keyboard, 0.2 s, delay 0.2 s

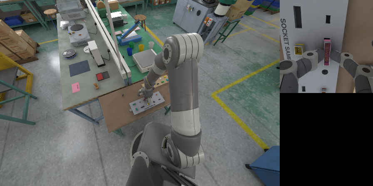R 63 833 420, -4 100 -2, -43 0 90, 8, tips 0 -16 175, 30 95 176, 0 16 177, -30 94 176. Base. Head 20 60. Camera 883, 0 87 50, 100 0 0

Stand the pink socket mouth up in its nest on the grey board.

> f3 e1 x8
